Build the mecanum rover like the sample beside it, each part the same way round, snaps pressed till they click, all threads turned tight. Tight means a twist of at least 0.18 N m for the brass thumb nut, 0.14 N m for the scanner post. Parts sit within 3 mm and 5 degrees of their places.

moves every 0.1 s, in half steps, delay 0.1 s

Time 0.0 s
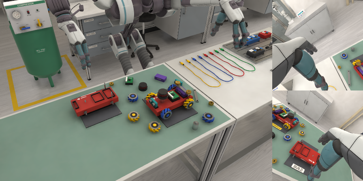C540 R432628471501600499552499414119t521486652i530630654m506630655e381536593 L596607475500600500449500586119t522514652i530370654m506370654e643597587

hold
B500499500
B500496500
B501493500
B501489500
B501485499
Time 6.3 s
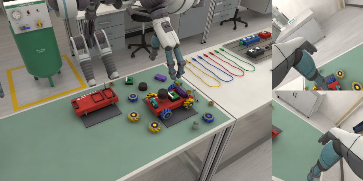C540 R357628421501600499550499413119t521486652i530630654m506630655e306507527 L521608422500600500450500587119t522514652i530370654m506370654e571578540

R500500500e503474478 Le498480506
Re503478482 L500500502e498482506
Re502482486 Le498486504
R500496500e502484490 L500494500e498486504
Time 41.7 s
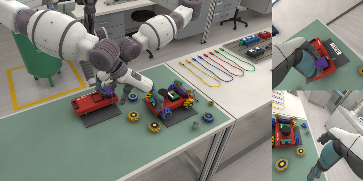C540 R500641405500600500599500483119t521486652i533629654m509630655e372558447 L460671462498600502588501547029t522468653i534418654m509418655e571596543

L502508504496500502500
L502512502
hold
hold
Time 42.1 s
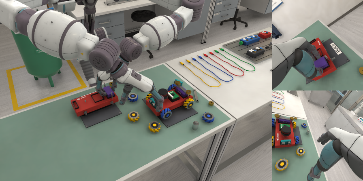C540 R500641405500600500599500483119t521486652i533629654m509630655e372558447 L460671462496600499588504547029t522468653i534418654m509418654e572597545

R532514505t500503501i501494501m500497500e532498497 Lt501484496i499509498m499509497
R568528510t500506501i501490501m500493500e564506494 L502506502t500501500i500501500m500501500
R596540515t500510501i500488500m500490500e590516493 L502504500i500499500m500499500
R608548515500500500500t500511501i500489500m500489500e602524495 Li500499500
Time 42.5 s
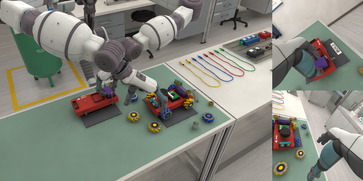C540 R509644407500600500598500483112t522491653i534621655m509626654e384560446 L459671463496600498588504547032t522470653i534417655m509418655e572597545

R612546518t500511500i500490500m500489500e608526499 L502500500t500500499i500499500m500499500e500492498
R609546519t500511500i500490500m500489500e610530505 L502492502t500501500i500499500m500499500
R612542518t500511500i500489500m500489500e612534512 L500466506t500505500i500495500m500495500
R611548520t500511500i500489500m500489500e610542517 L497444518t500508500i500491499m500491499
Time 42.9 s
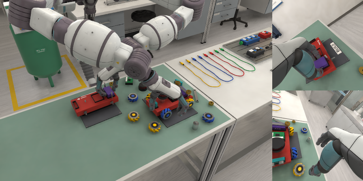C540 R533654410499600501599501483085t522504653i534608655m509612654e408567447 L460671463497600499588503547035t522471653i534415655m509415655e572595545

R611546520t500511500i500495500m500489500e609546523 L494434548500500498500i500491499m500491499
R609544519498500498500t500503500i500496500m500495500e607550529 L487446584t499504500i500496500m500495500
R598540517t500502500m500496500e597548533 L483468608502500496500
R580532515t500502500i500498500e581544531 L482488613
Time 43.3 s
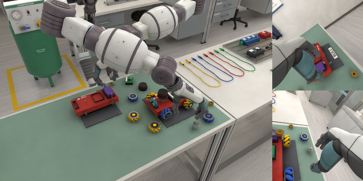C540 R557664414500600502599501483066t522514653i534600655m509601655e431578453 L458658475498600499588502547051t522478653i534406654m509406654e577587550

R546518505t501518498i499491499m500491498e545524519 L485500602502500498500t500499500
R514508500t500501500i500499500m500499500e516506507 L485506584502500498500
Rt500499500i500502500 L490504548
R498498498
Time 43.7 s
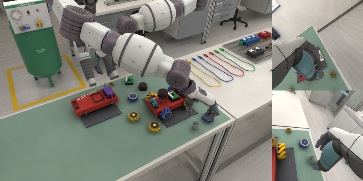C540 R565668416500600501599500483053t522522653i533595654m509596654e437581456 L455658496500600499588500548050t521477653i534407655m509406655e581586556

hold
hold
Rt500499500
L500500500
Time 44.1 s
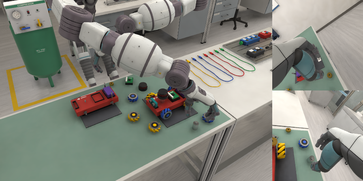C540 R565668416500600501598500483061t522518653i533599654m509599654e437581456 L455659496500600500588500548050t521477653i534407655m509406655e581586556

R500512500t500504500i500497500m500497500
R502536498t500505500i500495500m500495500
R502558498
R502562498t500504500i500495500m500495500
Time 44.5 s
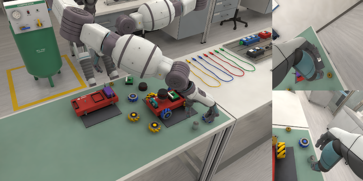C540 R565673415500600501598500483054t522521653i533596654m509595654e439586457 L455658496500600500588500548050t521477653i534407655m509406655e581586556

R502554498t500504500i500495500m500495500e512532508
R500540502i500495500m500495500
R500522502t500504500i500495500m500495500
R500510500t500504500i500495500m500495500
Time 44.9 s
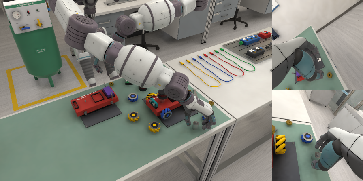C540 R565683415500600501598500483045t522525653i533590654m509590654e440592458 L455659496500600500588500548050t521477653i534407655m509406655e581586556

R500504500t499504500i500496500m500495500
Rt499504500i500495500m500495500
Rt500504500i500496500m500495500
Rt500505500i500495500m500495500
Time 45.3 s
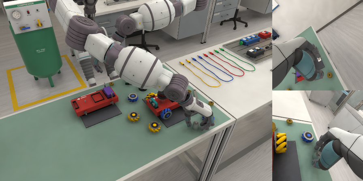C540 R565684415500600501598500483034t521529653i533584654m509584654e441592458 L455659496500600500588500548050t521477653i534407655m509406655e581586556

Rt500505500i500495500m500495500
Rt500505500i500495500m500495500
Rt500505500i500495500m500495500
Rt500501500i500495500m500495500
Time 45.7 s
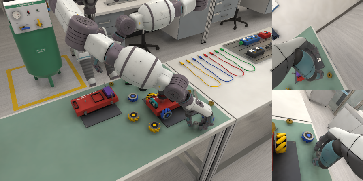C540 R565684415500600501598500483023t521534653i533579655m509577655e441592458 L455659496500600500588500548050t521477653i534407655m509406655e581586556

Rt500499500i500495500m500495500
Ri500495500m501500500
Rt501511498i500498499m500497499
Rt502521495i499495498m500494497
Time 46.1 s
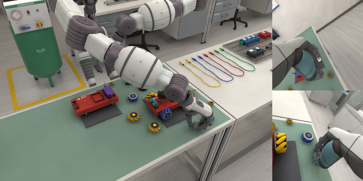C540 R565684415500600501598500483020t521533654i534574655m509574655e441592458 L455659496500600500588500548050t521477653i534407655m509406655e581586556

Rt502524493i499494497m499491496
Rt501517495m499493496
Rt501517495i498491497m499491496
R494482502500498500500i498490497 Lt500497500i500503500m500504500
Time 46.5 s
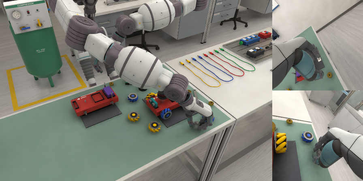C540 R565684415500600501598500483015t522539653i534575654m508574654e441592458 L455659496500600500588500548050t521477653i534407655m509406655e581587556

R484452503500492500500t501517495m500491496 Lt500494500i500507500m500507500
R458430509500484500500t501519494i498489497m500490496 Lt500491500i500510500m500510500
R423432518502470500500t501521493i498488496m500489495e411458461 Lt500489500i500511500m500511500
R401440523502462500500t502523493m500488495 Lt500490500i500511500m500511500
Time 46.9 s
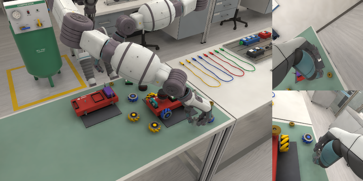C540 R559674417500600500600500491015t522539653i534575655m509574654e429584452 L455659496500600500588500548035t521471653i534415655m509414655e581586556

R393444525502458500500 Lt500491500i500505500m500505500
R391450527502456500500 Lt500498500i500505500m500505500
R391454525504456500500e397494479 Lt500498500
R389460527504454502500 Lt500501500i500501500m500501500
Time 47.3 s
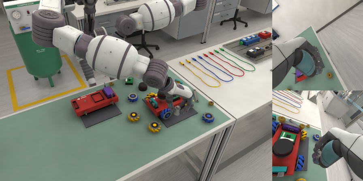C540 R537662422501600499597499522015t522539653i534575655m509574654e404581446 L455659496500600500588500548018t522462653i534423655m509423655e581587556

R385470528504454502500 Lt500492498i499504499m500504498
R383478528504454502500e412506495 L502500490496510500500t499500500i500501500m500501500
R381490528502452502500e416506499 L505504470492530500500t500499500i500501500m500501500
R387496526502454502500e426508502 L508506452488544502500t501490497i499505498m499505498
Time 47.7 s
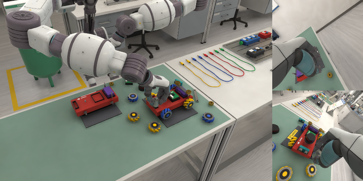C540 R512656429501600499585500553015t522539653i534575655m509574654e385582445 L455659495500600498591501542012t521459652i534426654m509426654e580586555

R393502525504456502500e434508504 L510508444486552504500t500501501i500499500m500499500e487530484
R397502523504458502500e440506504 L512508440486556506500t500498500i500501500m500501500e482578487
R395502525504458502500e440504506 L514508436484558507500t501493498i500503499m500503499e474608487
R391502527502456502500e438502508 L514508434484562509500t500502501i500498501m500498501e465594477
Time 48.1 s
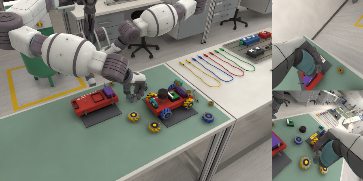C540 R489656434501600500563500577015t522539653i534575655m509574654e370583446 L457660482494599489600507504010t521457652i533427654m509427654e576600552

R385502528502454502500e434500512 L514508430484564509500
R381506528502452502500e436500514 L512510428486564512500
R381510528502452502500e435502516 L510518436488556512500
R383512528502452502500e435500518 L510524450492544508500
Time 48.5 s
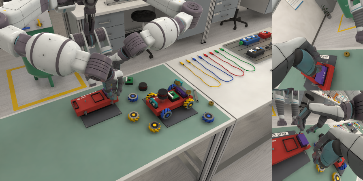C540 R465657440501600499534500594015t522539653i534575655m509574654e355583449 L459662467478596484590514458013t521458653i533425655m509425655e566611543

R383514530502452504500e435500520 L507518474496524504500
R385514530502454504500e441500520 L502506490
R403522527502462502500e451502518 L500500500498500498500
R427528520502470502500
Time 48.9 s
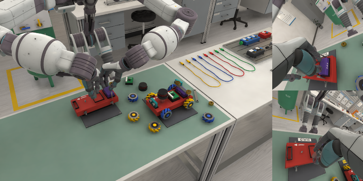C540 R440661446501600500501500600015t522539653i534575655m509574654e341583453 L460664462472595485582516444013t521459653i533425655m509425655e563613540

R460522509502482502500 L502500500
R486510502
hold
hold
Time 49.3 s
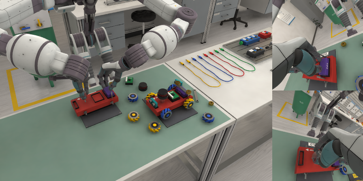C540 R433664448501600500490500600015t522539653i534575655m509574654e339584455 L460664462472595485582515444013t521459653i533425655m509425655e563613540

R500500502500500502500
hold
R500504498
R500508496
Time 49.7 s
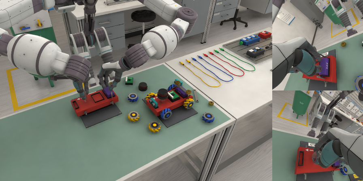C540 R433664448500600500490500600015t522539653i534575655m509574654e339584454 L460664463473595485582515444013t521459653i533425655m509425655e563613540

R500510496
R500510498
R500512500
R500514500
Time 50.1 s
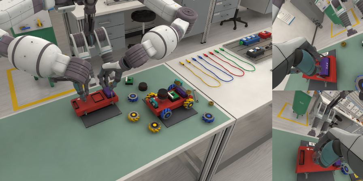C540 R433666447500600500490499600015t522539653i534575655m509574654e340585454 L460664462473595485582515444013t521459653i533425655m509425655e563613540

R500512500
hold
hold
hold
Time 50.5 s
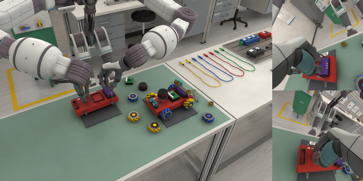C540 R433668447500600500490500600015t522539653i534575655m509574654e340586454 L460664462473595485582515444013t521459653i533425655m509425655e563613540

R500506500 L500512500
R500510500500508500500 L500524498
R500510500500548502500t503522493i497487496e461498517 L500526498
R498504500498590502500e425496536 L500524500
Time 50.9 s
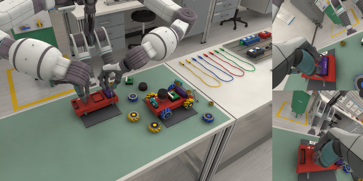C540 R433669447499600500505500600015t522538653i534574654m509574654e337586455 L461667462473595484582515444011t521456652i533425655m509425655e562614540

R498504500498610500500 L498524502500500498500t501504501
R498504500500614498500e394496561
R498504500500608498500 Lt503505502
R498504500500600498500 Lt503506502i501499500
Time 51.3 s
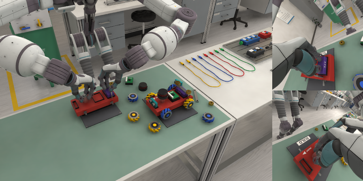C540 R433669447498600500575501566015t521537653i534573654m509573654e318585466 L461667462474595484582513445010t519456652i533426655m509425655e563614540

R498504500500588498500e428490554
R498504502500576496500 Lt504507502
R498504502500568498500 Lt504508502
R498504502500564498500 Lt505508502
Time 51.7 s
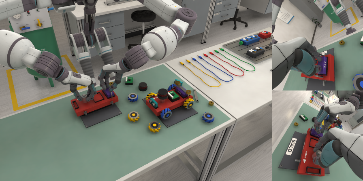C540 R433669447500600501599500513015t521538653i534573655m509573654e306584476 L461667462474595483582513445011t519456652i534425654m509425655e563614540

R500504502500560500500t504524493i498489496m499489496 Lt505509502i500499500
R500504502500558500500 Li500498500
R500504504500556500500 Lt506509503
R500504504500556500500 Lt506510503
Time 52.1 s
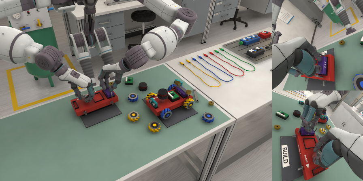C540 R433669447500600501595500470015t520538653i534574655m509574655e301584480 L461667462474595483582513444012t520457652i534424654m509425655e563614540

R500504502500560500500e494520508
R500504502500564500500 Lt507511503i500501500
R502504502500566500500
R502504502500570500500 Lt507511503
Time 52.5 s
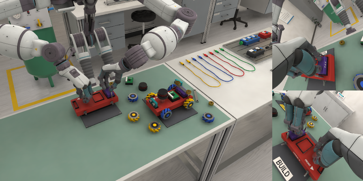C540 R433669447501600501572500431015t521538653i534574655m509574655e302588480 L461667462474595483582513444012t520457653i534424654m509425655e563614540

R502504502500580502500 L500524498t507511503
R504504502500590502500t505523492i497488495m499488494 Lt507512503
R504504500500600502500e588534433
R504504500500604502500 Lt507512503
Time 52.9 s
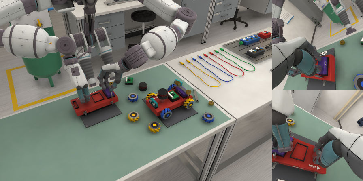C540 R433670448502600501515500401015t521539653i534575654m508574654e313594470 L460667462474595483582512444013t521458653i534425654m509425655e563614540

R504504500500572504500 Lt507512503
R504502500500528504500
Lt507513503
Lt507514503
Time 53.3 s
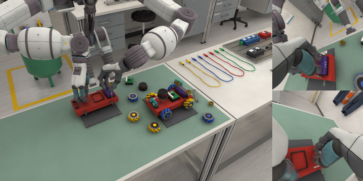C540 R433670448501600500483500401015t522539653i533575654m508574654e323598464 L460667462474595483582512444012t521458653i534425654m509425655e563614540

Rt503518495i498489497m500491497
R504502498500494500500t501507499i499496499m500496499
R504502500500486500500t500499500i500500499m500501500 Lt507514503
R502498500498452500500i500501500e453478529
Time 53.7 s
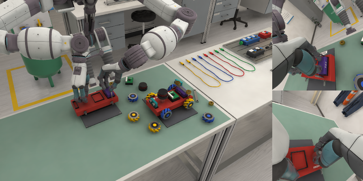C540 R433670448501600499488499401017t522538654i533576655m508574655e322597465 L460667462474595483582512444013t521458653i534425654m509425655e563614540

R502492500494414500500t500499500
R502490500494402498500i500501500m500501500 Lt507515503
R500496502496404496500t500498500i500502500m500502500
R500500500500414496500t500495499i500506499m500507499e434464556
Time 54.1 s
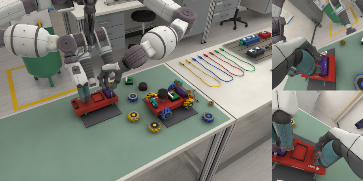C540 R433668448501600496551496414021t522536654i533578655m508578655e305590477 L460666462474595483582512444014t521459653i534425654m509425655e563614540

R500500496502426496500t500493500i500508500m501510499
R500500496502436496500t500495500m501510499
R500502496502440498500m501504500
R500502494502442498500 Lt507515503
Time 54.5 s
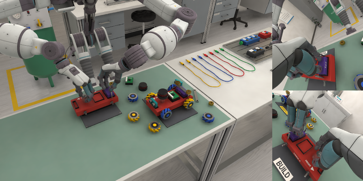C540 R433668448503600498586496449036t522530653i533585654m509588654e299586483 L460666462474595483582513444014t521459653i534425654m509425655e562614540

R500502494502444498500m500498500e500488498
R500500494502446498500
R502500494502448498500
R502502494502446500500
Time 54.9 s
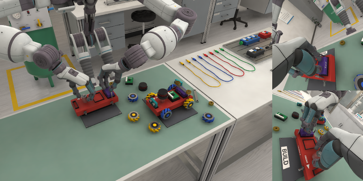C540 R433668448505600499599495486035t522530653i533585654m509586654e300585482 L460666462474595483582512444014t521459653i534425654m509425655e563614540

R502502494502442500500
R502500496502440500500e531494469 Lt507515502
R504502496502438500500
R504500494502428500500
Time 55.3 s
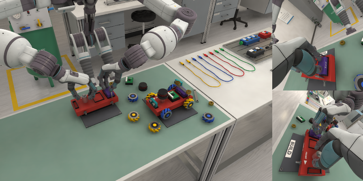C540 R433668448505600501595495530035t522530653i533585654m509586654e306584475 L460667462474595483582512444014t521459653i534425654m509425655e562614540

R502504496502416500500 Lt507515503
R502502494502404502500e584510437
R504502494502396502500
R506502496502392502500e608504433
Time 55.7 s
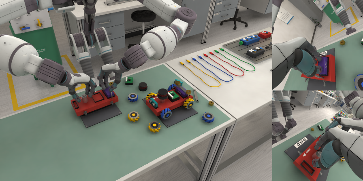C540 R432668448504600503555495583035t522530653i533585654m509586654e322587464 L460667462474595483582512444014t521460653i534425654m509425655e563614540

R506502496502390504500
R504500496500390504500e608498447
R504502496500390504500
R504500496500390504500e591492465
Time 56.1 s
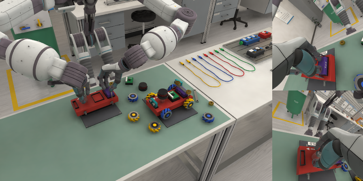C540 R433668448500600504478496597035t522530653i533585654m509586654e343588453 L460667462474595483582513444014t521459653i534425654m509425655e562614540

R504500498500392504500
R504500498500422504500
R504502498500466504500
hold
